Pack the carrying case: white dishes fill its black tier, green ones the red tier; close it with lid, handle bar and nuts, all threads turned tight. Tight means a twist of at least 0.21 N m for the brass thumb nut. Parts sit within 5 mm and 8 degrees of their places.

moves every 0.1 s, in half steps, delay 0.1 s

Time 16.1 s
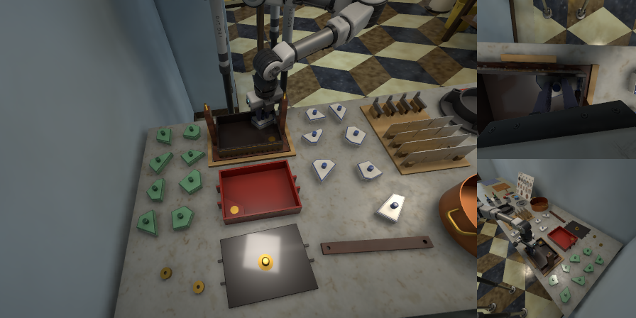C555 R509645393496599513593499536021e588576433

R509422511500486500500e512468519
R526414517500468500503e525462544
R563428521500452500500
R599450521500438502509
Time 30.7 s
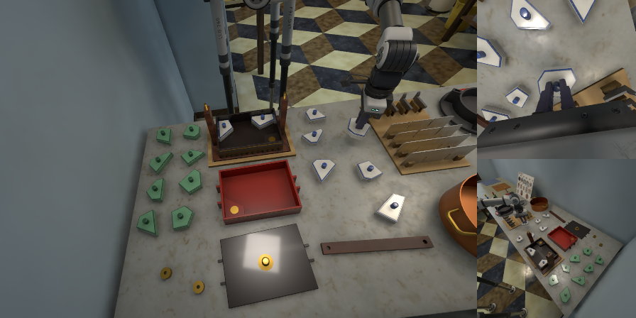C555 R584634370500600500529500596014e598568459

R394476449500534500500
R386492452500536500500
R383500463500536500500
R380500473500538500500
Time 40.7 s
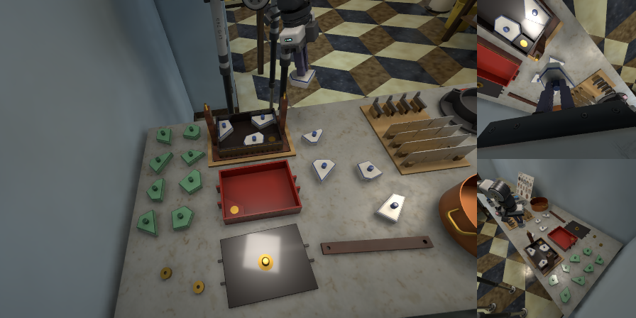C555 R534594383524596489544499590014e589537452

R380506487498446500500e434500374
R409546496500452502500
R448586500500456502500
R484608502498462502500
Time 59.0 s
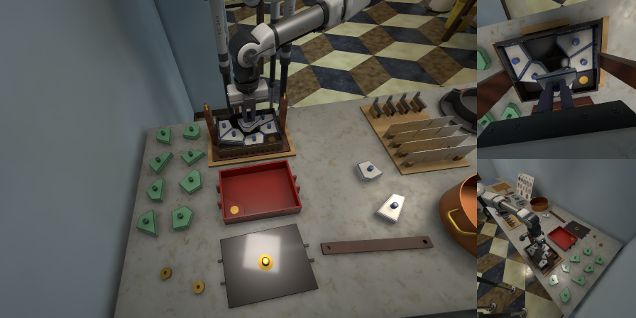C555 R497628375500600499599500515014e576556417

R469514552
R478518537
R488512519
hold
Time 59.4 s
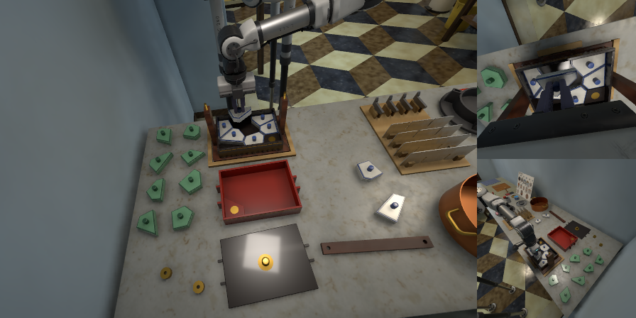C555 R488630389500600500599500512014e574556414

hold
hold
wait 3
R500506502
R498514504
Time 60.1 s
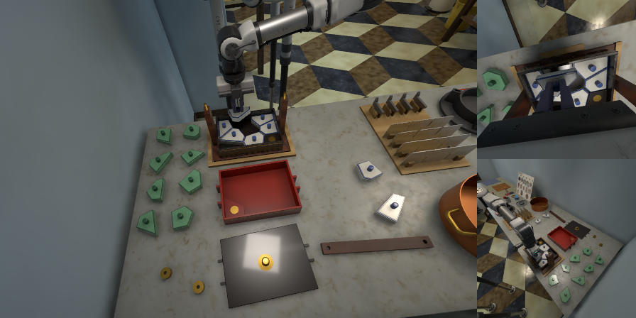C555 R488631390500600500599500512014e573556414

R498522504
R500528502
R500534502
R500536502
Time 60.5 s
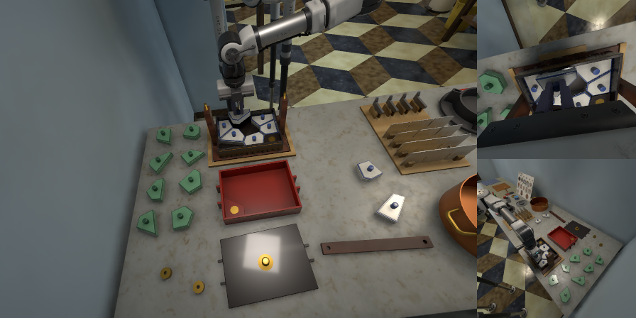C555 R488635390500600500599500512014e573559413

R500532500
R500528500
R500522500
R500516500
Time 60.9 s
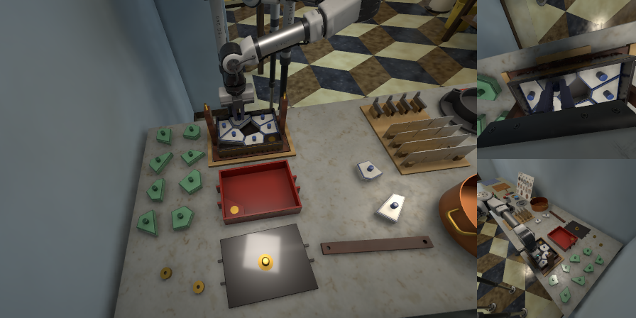C555 R488643391500600500599500512014e573562412

R500508500
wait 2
R500500500500500500510
R500500500500500500507
hold
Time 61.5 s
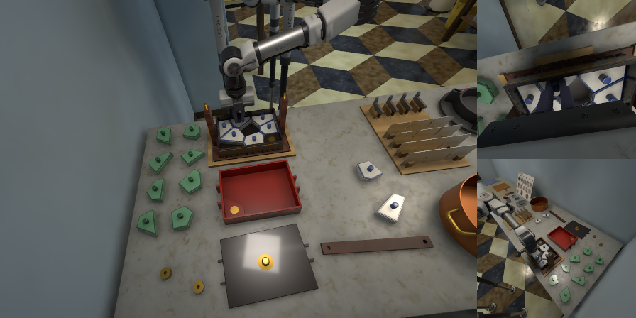C555 R488645391500600500599500512014e572563412

hold
hold
hold
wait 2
R500476500
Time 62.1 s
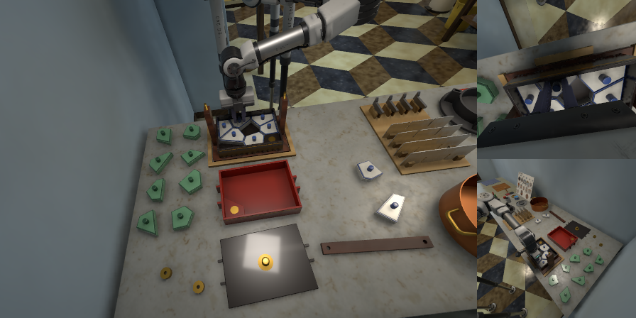C555 R488645391500600500599500512021e572563412

R502446498
R515422490e514464521
R532412476
R557428455
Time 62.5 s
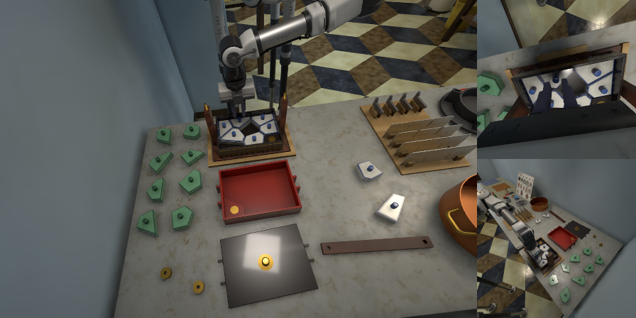C555 R489635390500600500599500512021e574558414

R581452435500500500503
R594476425
R600490423500500500507
R602498424
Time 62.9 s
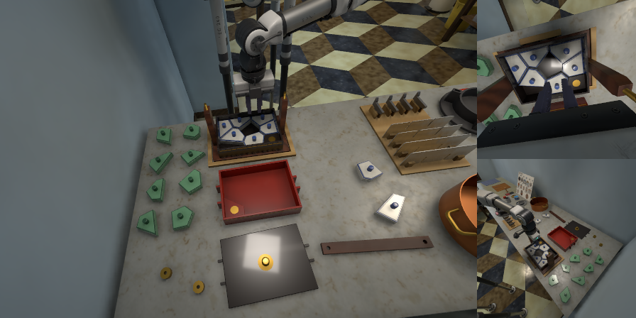C555 R504623378500600500599500512021e581554424

R605500426500496498503
R607500430500490498500
R609500434500484500504
R612500437498478500500
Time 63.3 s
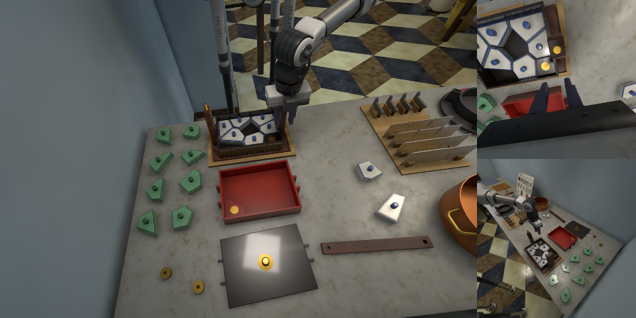C555 R526623362500600501599500515031e585555430

R614502441498474498503
R615500445500474498500
R615500449500474500500
R618502453498474500500
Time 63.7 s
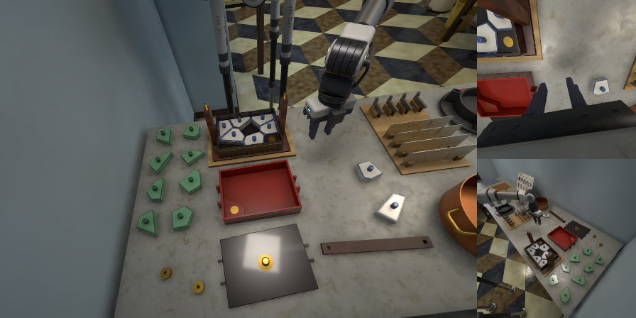C555 R551623350500600500595500532038e587557432

R618506457498476498500
R612516459500480498500
R601530463500484498500
R577546471
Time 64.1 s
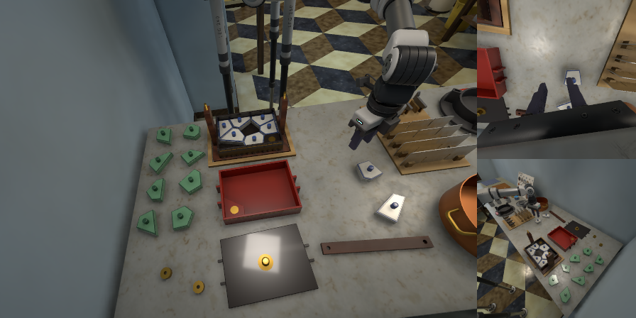C555 R576624341499600500588500548038e586560430

R550554480
R527554489
R510546495
R502526498
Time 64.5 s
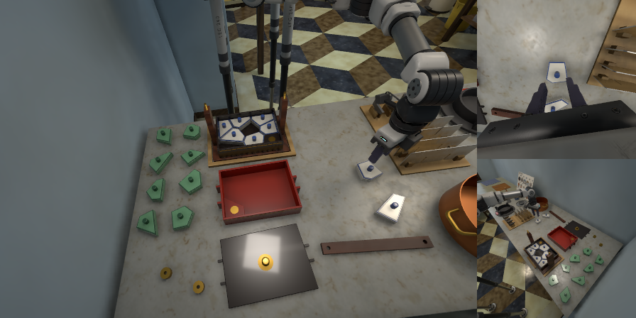C555 R588635337500600500586500551038e584566426

hold
R500500500
hold
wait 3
R500522500
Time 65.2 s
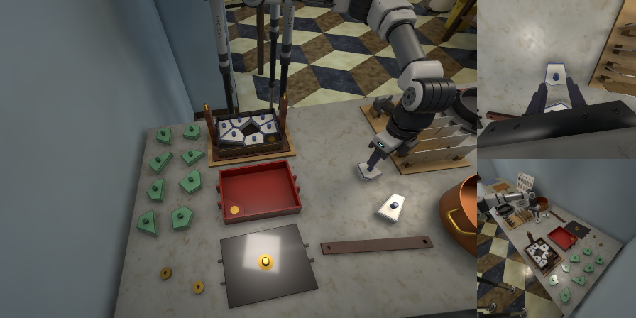C555 R588638336500600500586500551038e584568426

R498544500
R498548498
R500538498
R500528500
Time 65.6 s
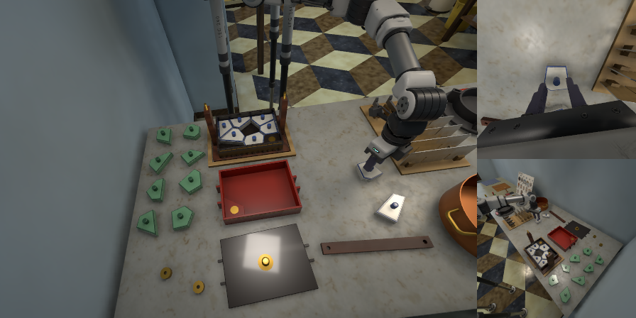C555 R588645336500600500586500551038e584571425

R500520500
hold
hold
R500500500500500502462
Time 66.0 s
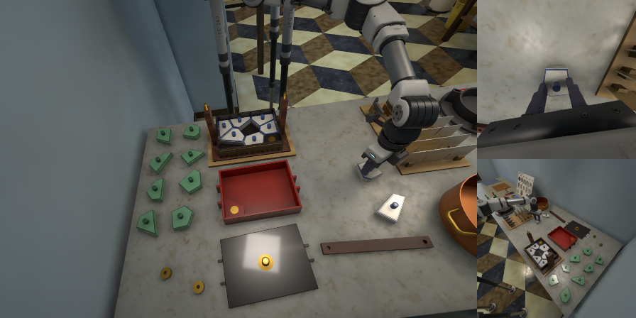C555 R588649336500600500586500551038e583574425

hold
R500500500500500500500
hold
hold
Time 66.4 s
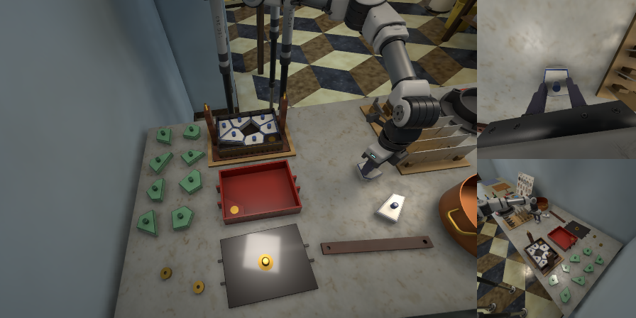C555 R588649336499600500586500551038e583574425

hold
hold
hold
R500474500
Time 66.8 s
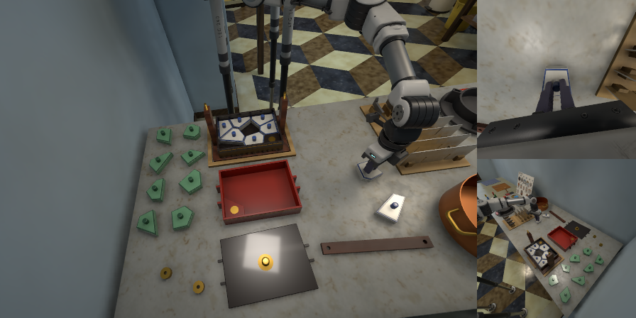C555 R588649336500600500586500551014e583574425

R496448500500498500500
R484422502500490500500
R464412506500478500500
R430426508500462500500
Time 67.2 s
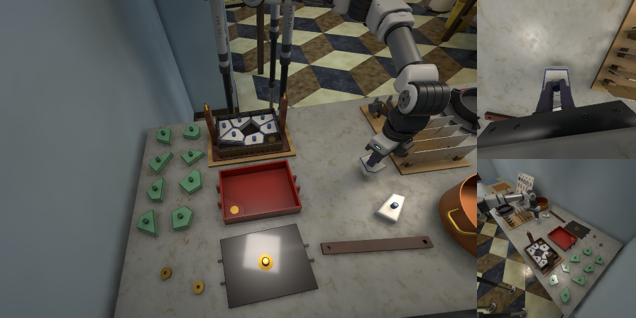C555 R586637336500600500583500555014e584569426

R398450509500450502500
R383476513502440502500
R379492517502434502500
R378500523500428502500
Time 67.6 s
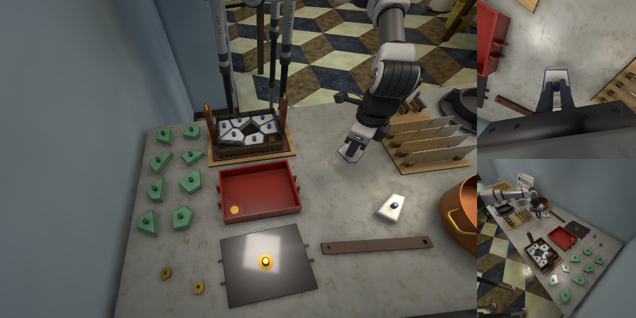C555 R565628339500600500556500583014e584560427

R378500529500422502500
R382500541500420502500
R387500549500420502500e491490489
R392498558500422502500
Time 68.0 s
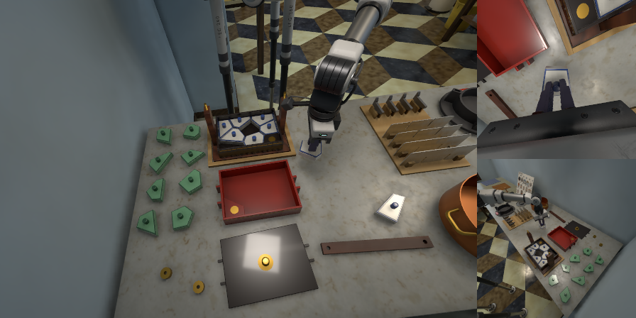C555 R539628346500600499503501600014e582557425

R395500566502424502500
R402500575502430502500
R408500580500436502500
R417500584500444502500
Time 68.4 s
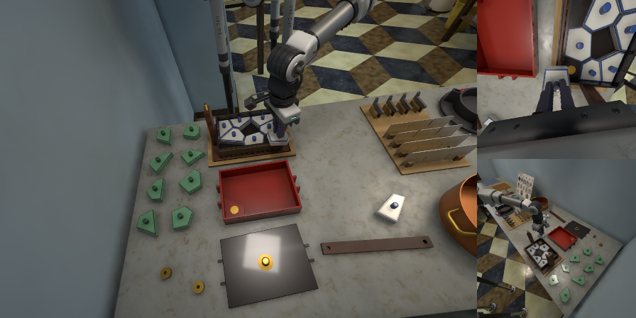C555 R517628360500600500452500588014e580553423

R423502583502454502500
R435504571502472500500
R448506558500486500500
R462512542
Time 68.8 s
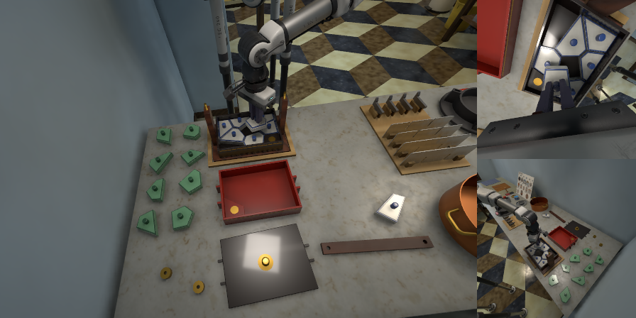C555 R502629376500600500430501571014e578549421

R473514531
R486510516
hold
hold
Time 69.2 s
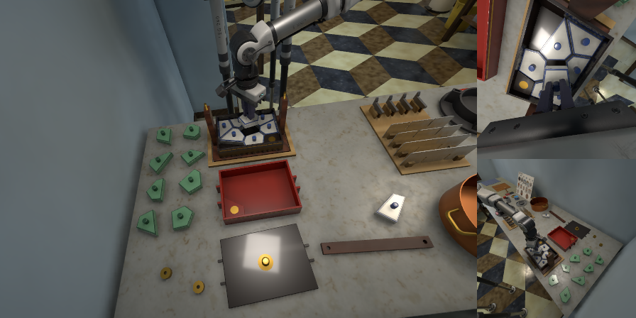C555 R497631382500600499429500570014e576549419

hold
R500500500
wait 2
R500506500
R500516500
R500524500
R500530500
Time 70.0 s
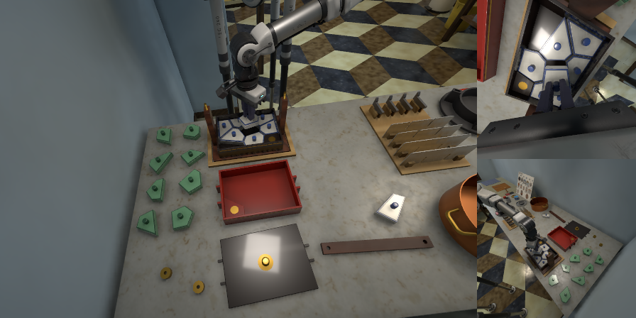C555 R497632382500600500429500570014e576550419

R500534500
R500534500
R500532500
R500528500
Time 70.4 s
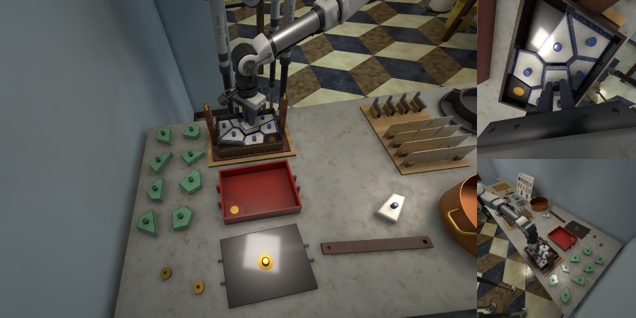C555 R497639382500600500429500570014e576554417

R500522500
R500516500
R500508500
hold
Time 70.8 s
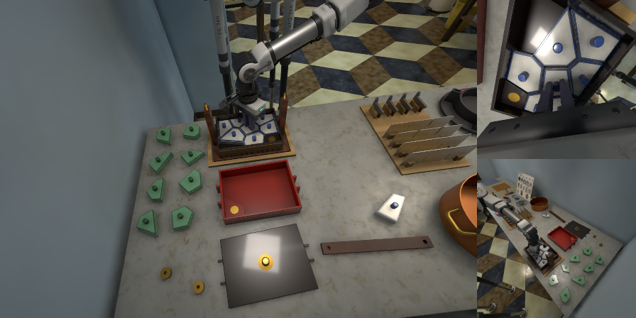C555 R497645382500600499429500570014e576557416

R500502500
hold
R500502500500500500510
R500502500500500500507
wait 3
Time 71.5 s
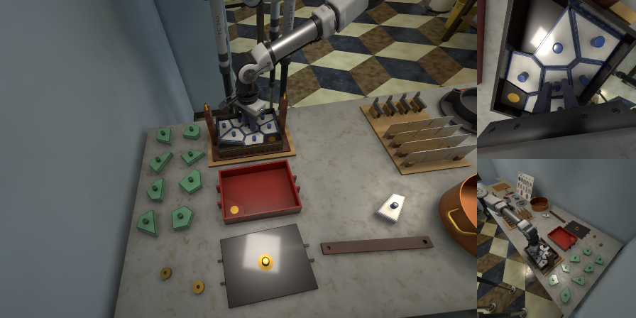C555 R497645382500600500429500570024e575557416

hold
hold
hold
R500474500
R500446500
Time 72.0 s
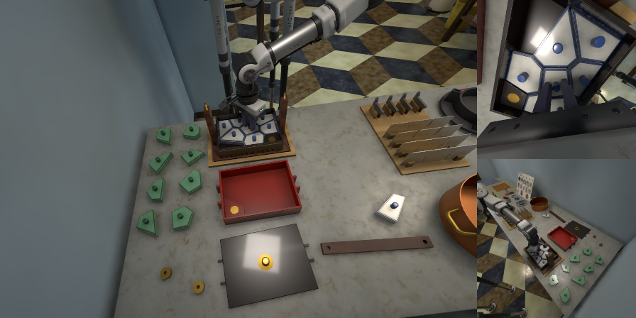C555 R497645382500600500429500570021e575557416

R500416500
R500398500
R502388500
R502388502
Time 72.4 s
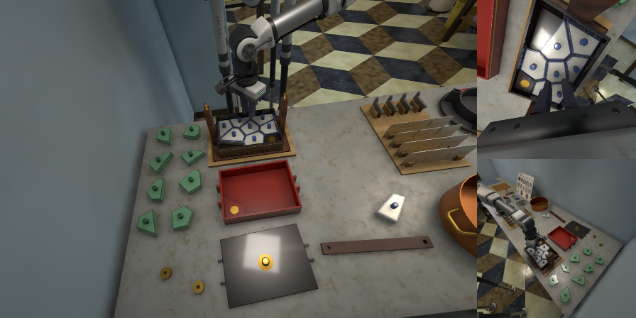C555 R497626382500600499429500570021e576548419

R500402500
R500420500e499476512
R500438500e502500504
R500454500e506518497
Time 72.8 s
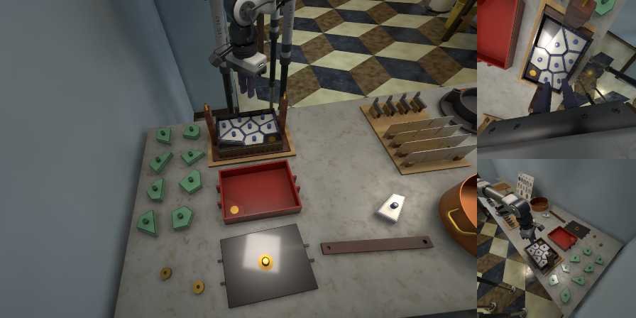C555 R497606382500600499429500570021e577539424

R500474498e504516496
hold
hold
hold
B501500500
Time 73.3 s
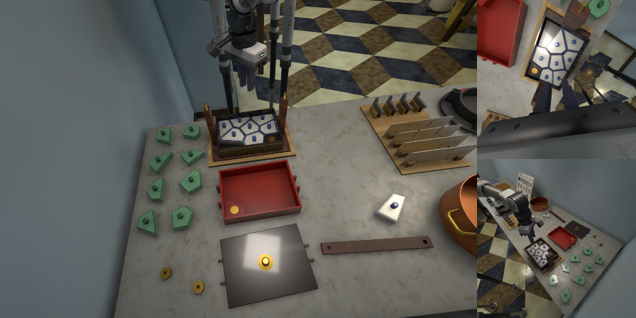C555 R497601382500600500429500570021e577541424

B509498500
R500500500 B524496499
B539493498
B547491497
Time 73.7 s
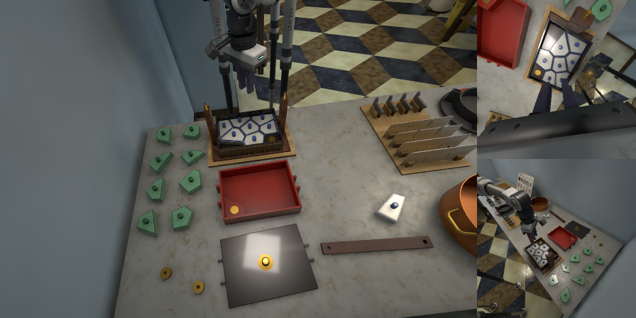C555 R496600376500600499429500570021e577541419

B546491498
B536494498
B520497499
hold
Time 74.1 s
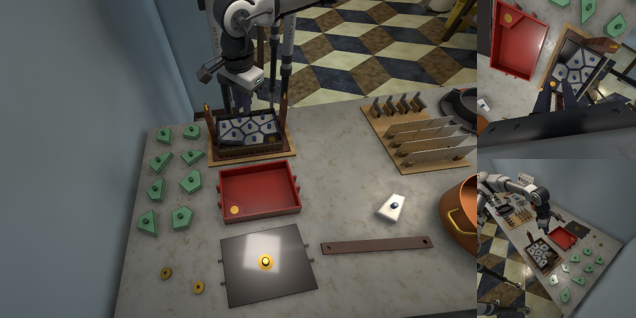C555 R494601357500600500429500571021e575541400

hold
hold
hold
hold
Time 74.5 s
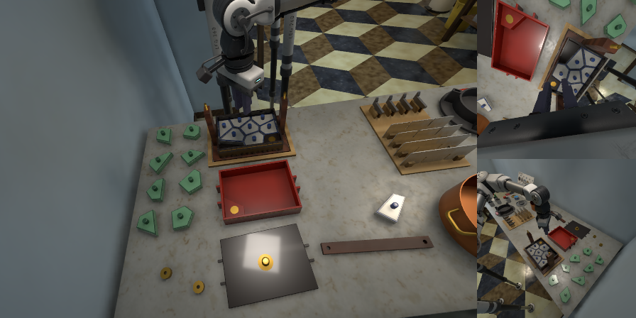C555 R494601358500600500429500571021e574541399

hold
R504500500
R523500487
R547500474500498500500
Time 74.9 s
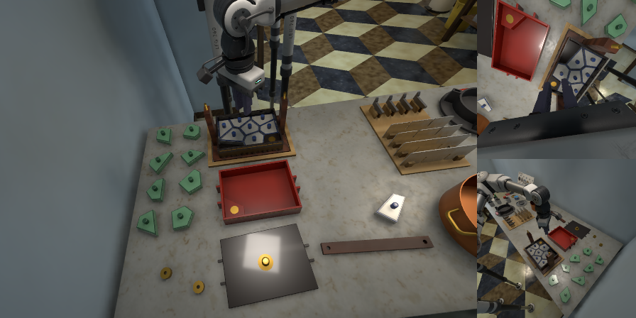C555 R495601357500600500429500571021e575541399

R572500461500492500500
R591500453500484500500
R604500445500470500500
R610500443500456500503
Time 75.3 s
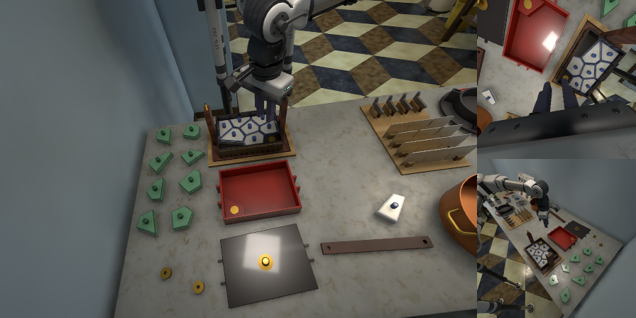C555 R511601349500600500424500564021e580543405

R612500442500446500500
R614498442500440498507
R614498442500436498500
R612500440500432500504
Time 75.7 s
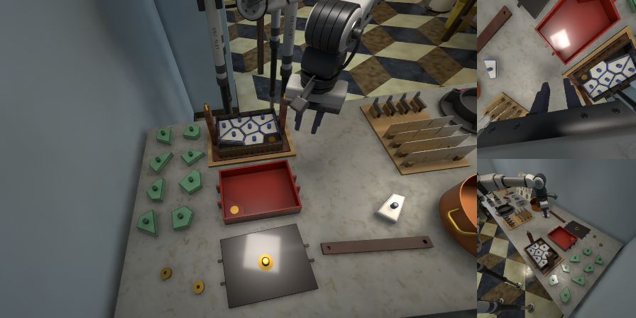C555 R535601336500600500404500529028e584544412

R612500440498428500500
R612500440498428498503
R612500440500428498500
R610502441500428500503
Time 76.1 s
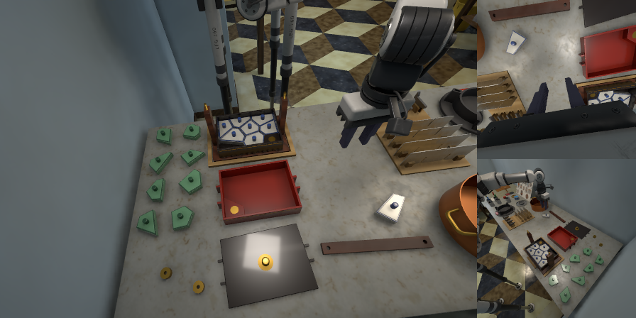C555 R556601326499600500401499484035e584544412

R610514441500430500500
R606528441500432498500
R596552446500438498500
R581576454498444498500
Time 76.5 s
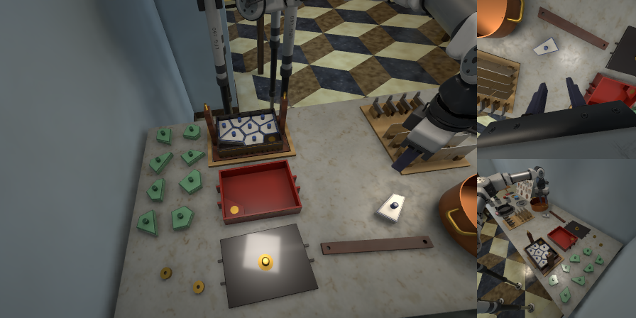C555 R583605312499600501426500432038e580547404

R559596467498452498500
R538604477500462498500
R516596486500476498500
R505582493
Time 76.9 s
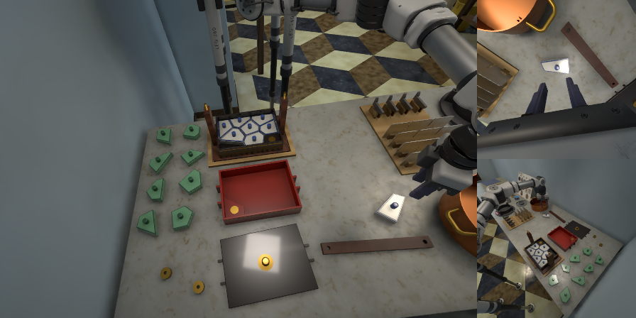C555 R594625307500600501452500412038e577559395

R500564496498498500500
R498548498
R498526500
R500510500
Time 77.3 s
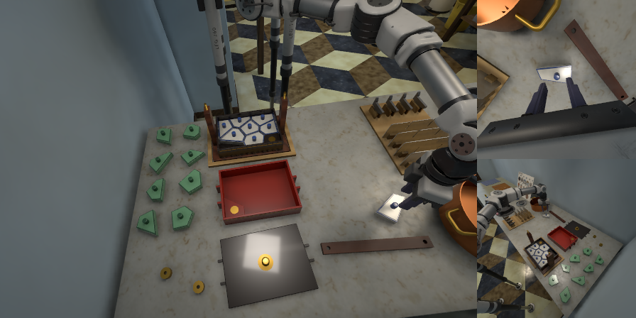C555 R594637306500600500454500411038e576566394

hold
hold
hold
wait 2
R489480507
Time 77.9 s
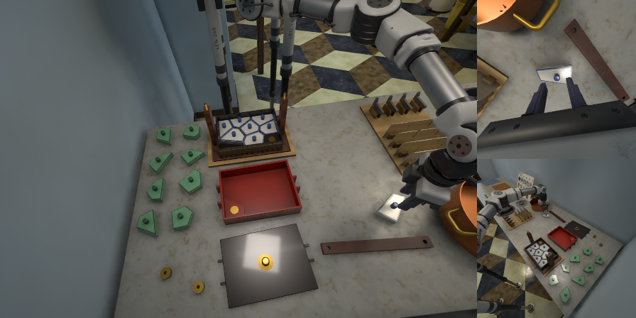C555 R595638306500600500454500411038e576567394

R472460515
R445456533
R421466548
R404478558500502500500
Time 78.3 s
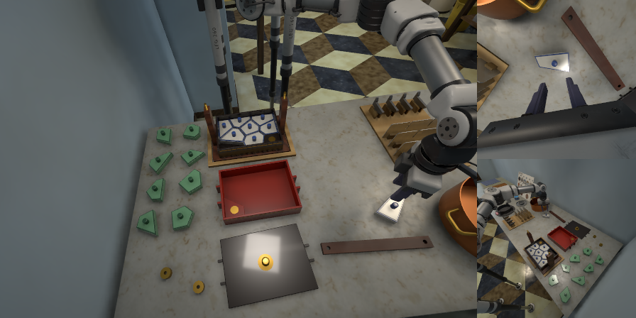C555 R586631311500600500454500411038e580561399

R397488563e526474549
R393496565502504500500e521484544
R391500565502504502496e514484531
R391500565502506502500
